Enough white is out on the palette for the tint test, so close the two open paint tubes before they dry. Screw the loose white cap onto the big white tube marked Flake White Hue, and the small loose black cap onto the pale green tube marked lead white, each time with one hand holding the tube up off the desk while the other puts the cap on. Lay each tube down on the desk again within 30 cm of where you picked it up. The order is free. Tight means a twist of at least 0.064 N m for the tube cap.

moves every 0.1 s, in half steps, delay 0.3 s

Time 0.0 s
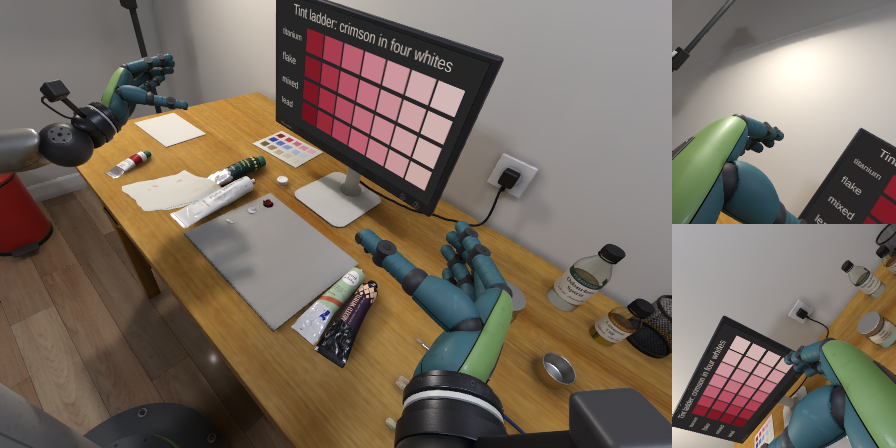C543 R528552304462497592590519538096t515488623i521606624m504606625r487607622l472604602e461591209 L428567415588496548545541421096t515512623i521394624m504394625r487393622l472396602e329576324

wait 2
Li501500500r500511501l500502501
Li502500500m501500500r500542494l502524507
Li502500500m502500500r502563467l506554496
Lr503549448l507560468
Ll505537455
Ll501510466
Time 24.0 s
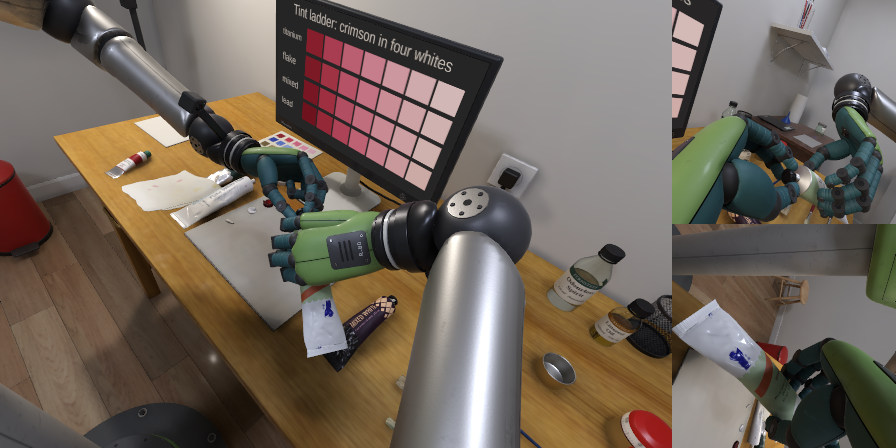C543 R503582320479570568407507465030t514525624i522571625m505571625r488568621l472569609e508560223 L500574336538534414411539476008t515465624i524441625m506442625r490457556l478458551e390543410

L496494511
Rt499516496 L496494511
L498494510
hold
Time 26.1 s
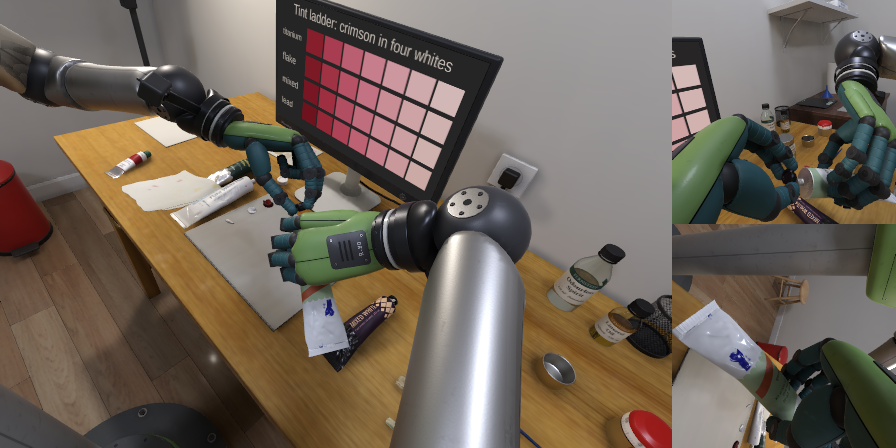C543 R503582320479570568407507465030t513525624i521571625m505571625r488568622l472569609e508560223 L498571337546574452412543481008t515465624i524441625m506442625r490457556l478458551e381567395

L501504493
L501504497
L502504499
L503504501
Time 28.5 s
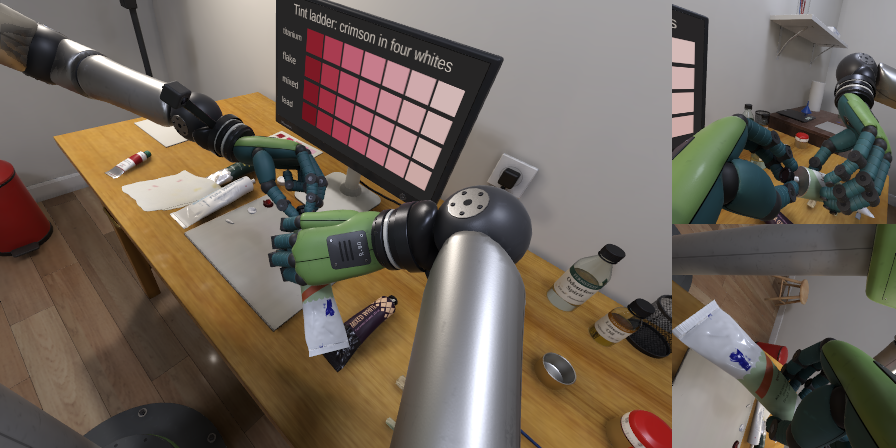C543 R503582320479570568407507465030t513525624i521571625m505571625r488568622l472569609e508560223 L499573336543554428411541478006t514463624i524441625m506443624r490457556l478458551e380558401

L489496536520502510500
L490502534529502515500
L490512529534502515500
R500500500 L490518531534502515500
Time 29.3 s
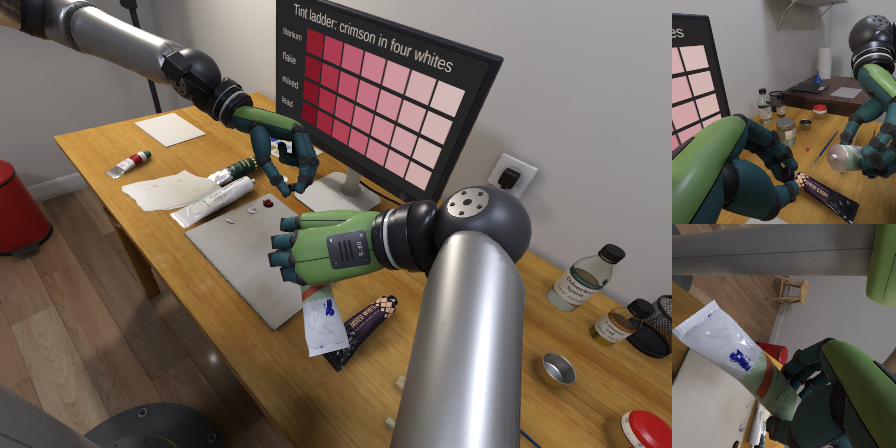C543 R503582320479570568407507465030t513525624i521571625m505571625r488568622l472569609e508560223 L495574350533577445406533490006t514463624i524441625m506443624r490457556l478458551e379542410

R497520499505506506500 L489546528532504516500
R496520500504506505500 L491550527532502516500
R496520500504506505500 L491552527532502516500
R496516500506506504500 L490556525532502516500
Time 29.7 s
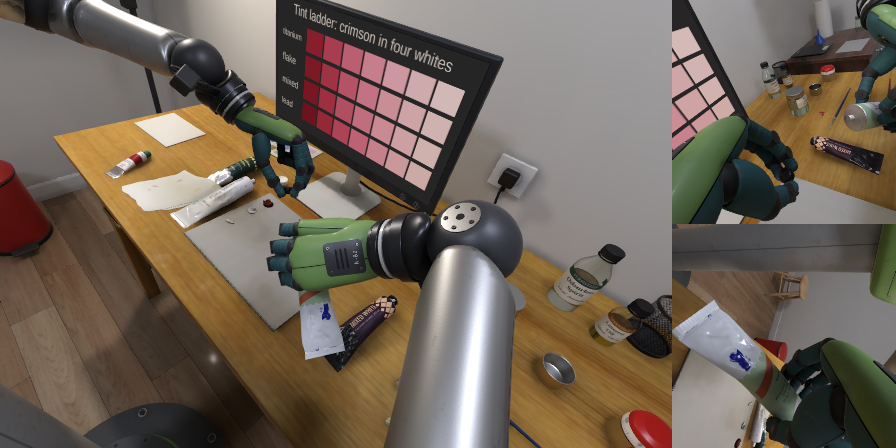C543 R503585320480568571406506467030t513525624i521571625m505571625r488569622l472569609e505563221 L492583358520593469402521500006t514463624i524441625m506443624r490457556l478458551e382540411

R496514500504504503500 L491564527528502513500
R498510501501502502500 L490572525523502511500
L489578528514500507500
L490578525505500502500
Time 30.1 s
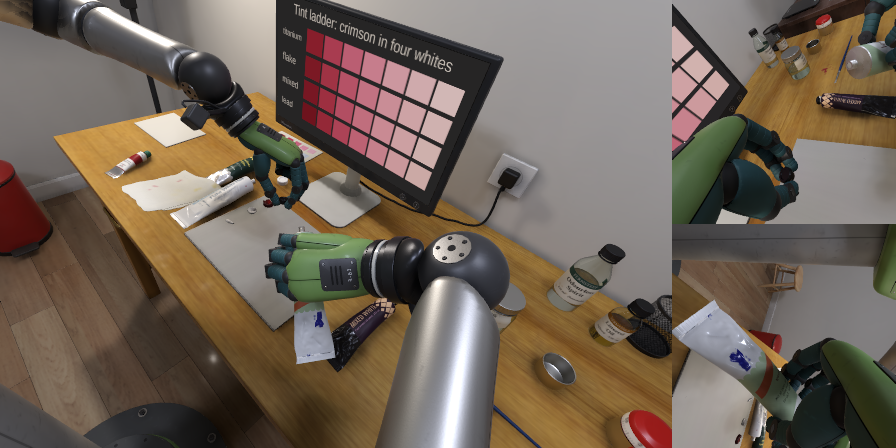C543 R502589320481565574404504472030t513525624i521571625m505571625r488569622l472569609e503565219 L489594364510599489401510504006t514463624i524441625m506443624r490457556l478458551e384542410

L490574520
R500500500 L492568515e497514493
L494556510
L499538507
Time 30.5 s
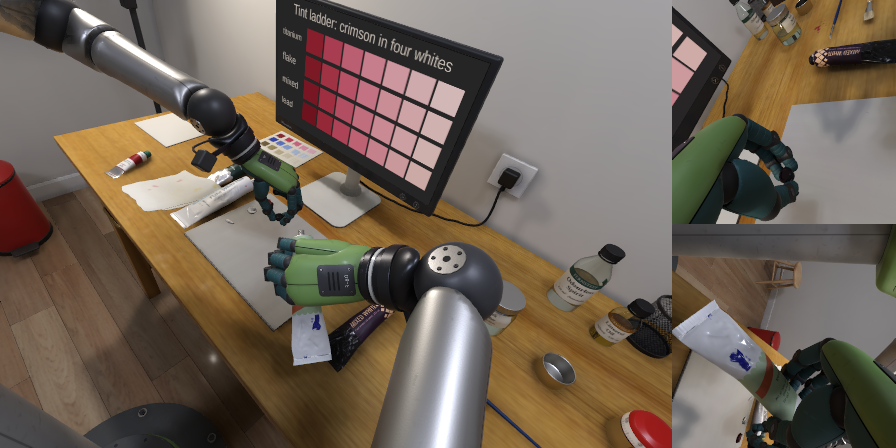C543 R502590320481564574404503473030t513525624i521571625m505571625r488569622l472569609e502566219 L487610370504600500400504505006t514463624i524441625m506443624r490457556l478458551e385547408

L499530503
L498524501
L498516501
L500510500
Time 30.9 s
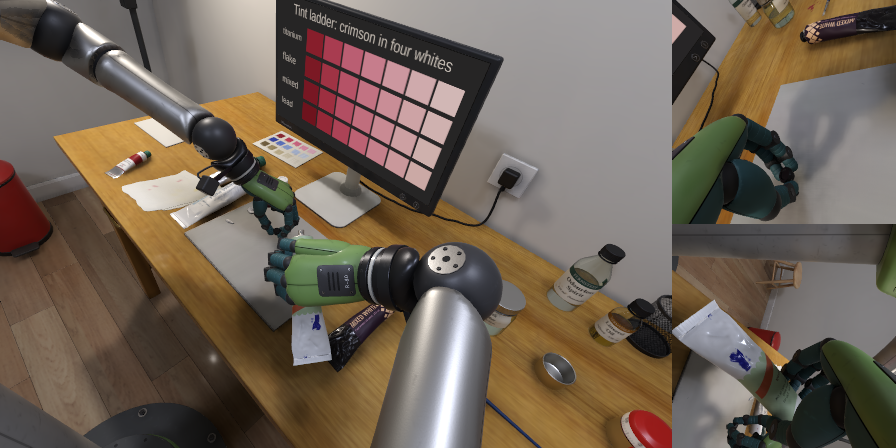C543 R502590320481564574404503473030t513525624i521571625m505571625r488569622l472569609e502566219 L486623373504600500400504505006t514463624i524441625m506443624r490457556l478458551e385551406

L500512500t501493498m500504499
Lt501491497i499504499m500504498
Lm500504498
hold
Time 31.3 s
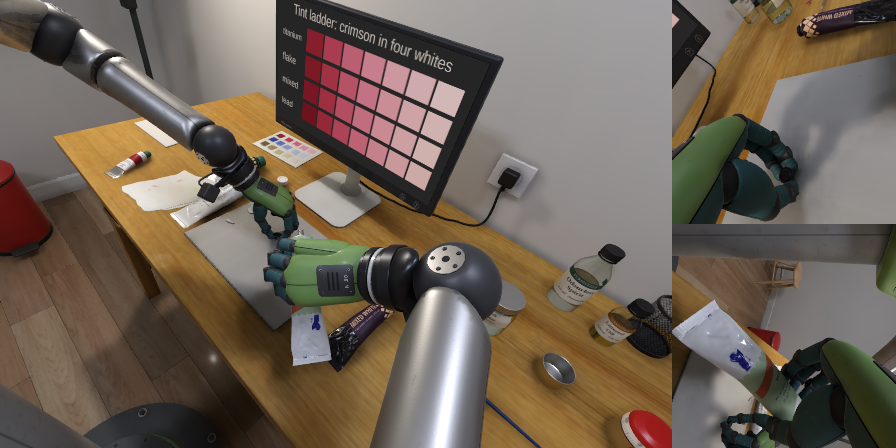C543 R502590320481564574404503473030t513525624i521571625m505571625r488569622l472569609e502566219 L486625373505600500400505505006t514463624i524441625m506443624r490457556l478458551e385552406

L498510501m500503499
L498504501
L500498500t501493498i499503499m500502499
L501496502t500498500i500501500m500501500
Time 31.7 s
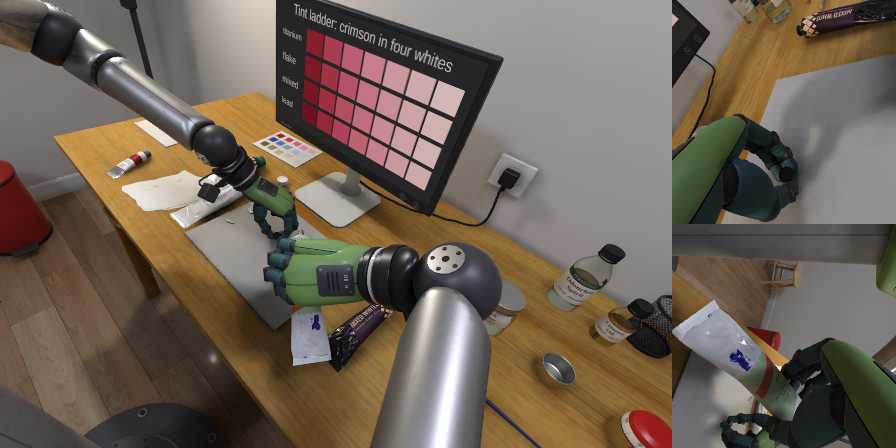C543 R502590320481564574404503473030t513525624i521571625m505571625r488569622l472569609e502566219 L486625373504600500400504505005t514463623i523442625m506444623r490457556l478458551e385552406

Lt500501500i500499500m500499500
L500498500t500502500i500499500m500499500
Lt500502500i500498500m500498500
Lt500502500i500498500m500498500
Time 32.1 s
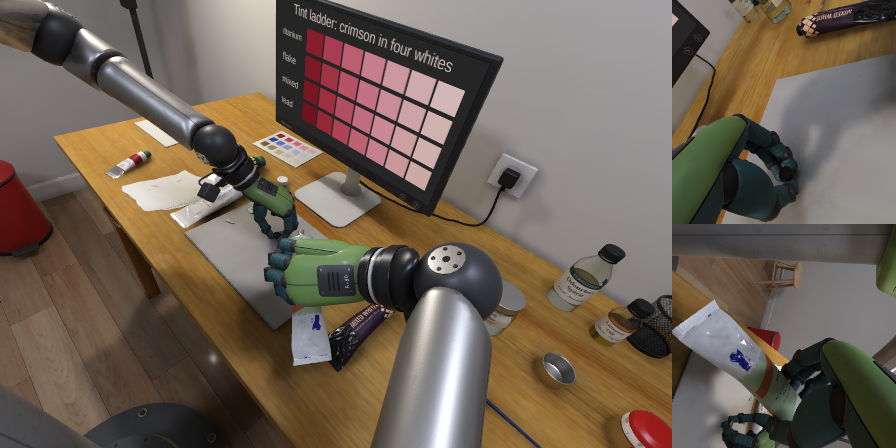C543 R502590320481564574404503473030t513525624i521571625m505571625r488569622l472569609e502566219 L486625373504600500400504505006t514463624i524441625m506444624r490457556l478458551e384551406

Lt500506500i500494500m500494500r500501501l500501501
Lt500507500m500493500r500500503
Li500496500m500494501r500501504l501502505
Lt501503501m500496501r500502507l501501504
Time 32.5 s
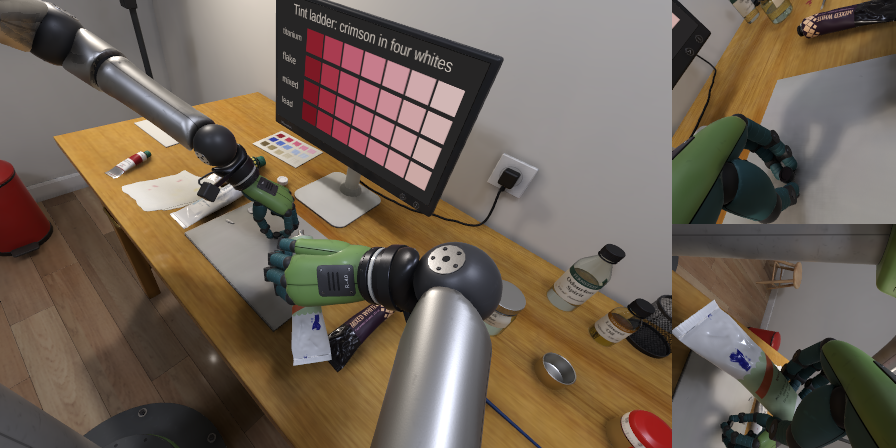C543 R502590321481564574404503473030t513525624i521571625m505571625r488569622l472569609e502566219 L486625373504600500400504505011t514466624i524438625m506441624r490457556l478458551e384551406

Lt501502501i500499500
Lr500501504l501501503
hold
Lr500500502l500501502
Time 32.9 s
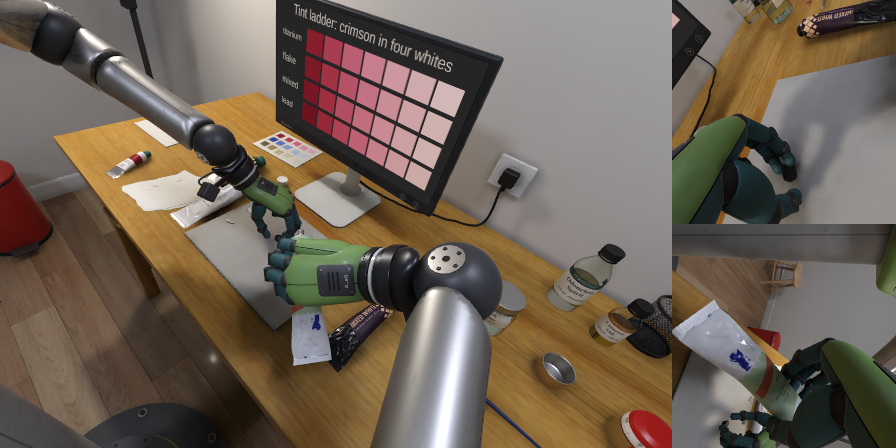C543 R502590321481564574404503473030t513525624i521571625m505571625r488569622l472569609e502566219 L486625373504600500400504505024t514472624i524433625m506434625r490459561l478460555e384551406

Ll500500502
hold
L504500500
L508500498t500497500i500502500m500502500
Lt500494500i500504500m500504500
Li500504500m500504500
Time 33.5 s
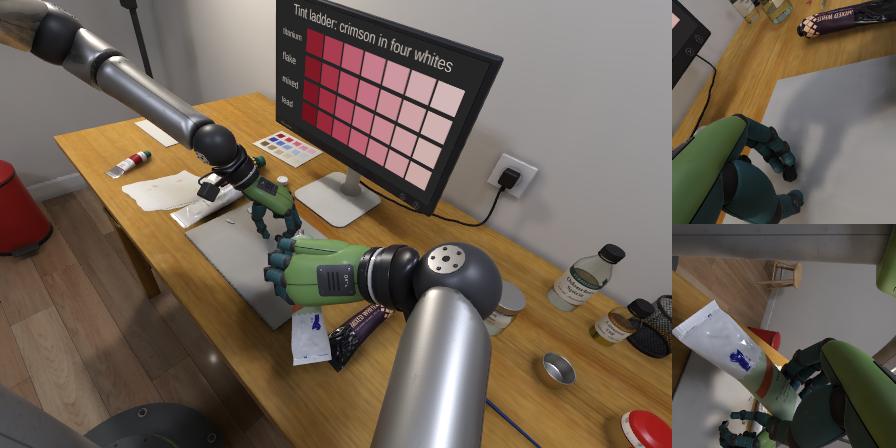C543 R502590321481564574404503473030t513525624i521571625m505571625r488569622l472569609e502566219 L486625373504600500400504505025t515474625i524433625m506433625r490460566l479461559e385552406

Lt500495500i500504500m500504500
Lt500495500i500504500m500504500
Lt500495500i500504500m500504500
Lt500497500i500505500m500504500
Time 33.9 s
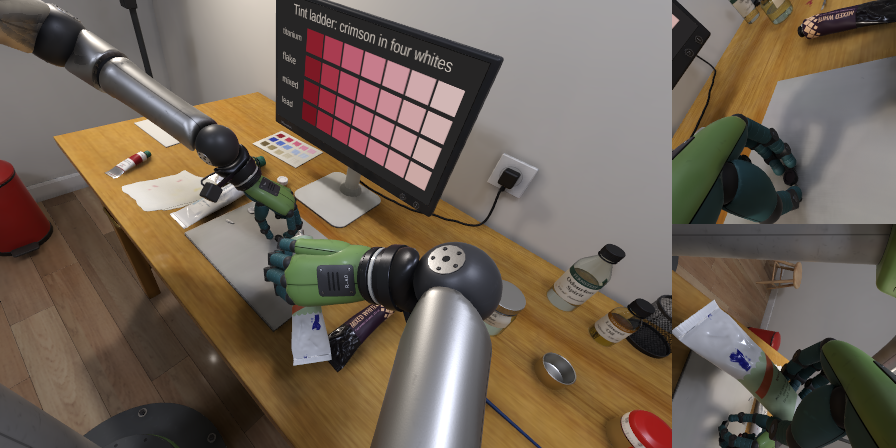C543 R502590321481564574404503473030t513525624i521571625m505571625r488569622l472569609e502566219 L487625373504600500400504505016t515468625i524437625m506437625r490460566l479461559e385552406

Lt500496498i500501499m500501499
L502500499t501489496i499503498m500503498r500500498l500499498
Lt502483494i499506498m500506497r500500497l501500497
Lt502484494i498508497m500507497r500500497l501499497
